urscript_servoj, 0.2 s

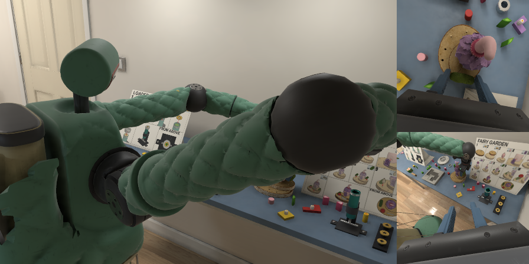R joints 9 125 -12 116 -17 45 115, 629 -476 389, 40 60 -69, 84 -55 0, 35. L joints 95 0 -107 61 98 -97 165, 879 -131 83, -10 34 -94, 96 26 -1, 57. Torso joints 580. Base. Camera -304 -910 795, 61 71 -36, 77 -64 2
servoj([0.1607, 2.1839, -0.2181, 2.0273, -0.2894, 0.7835, 2.0115]) # right
rq_move(174) # right
servoj([1.6614, -0.0023, -1.8741, 1.0718, 1.7078, -1.6916, 2.8768]) # left
rq_move(123) # left
set_torso([0.580])
set_base([0.000, 0.000, 0.0000])

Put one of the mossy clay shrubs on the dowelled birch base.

servoj([0.1598, 2.1841, -0.2173, 2.0269, -0.2893, 0.7837, 2.0117]) # right
servoj([1.6622, -0.0007, -1.8735, 1.0740, 1.7075, -1.6910, 2.8768]) # left
rq_move(129) # left
set_base([0.000, 0.000, 0.0002])
